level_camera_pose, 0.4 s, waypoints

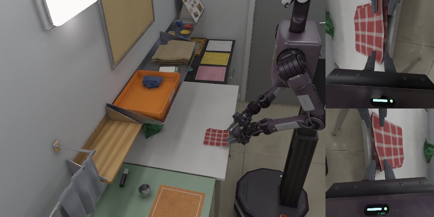R 344 1292 1450, -72 66 -21, -70 -69 20, 20. L 317 1293 1350, -62 72 33, 70 69 -20, 20. Base. Camera 1324, -5 59 80, 100 8 0
R586823613428566479430431520020 L579823588438572533570569480020 B500500500

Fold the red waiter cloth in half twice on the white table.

R587818613433571477426437522042 L580819587444576533574563479046
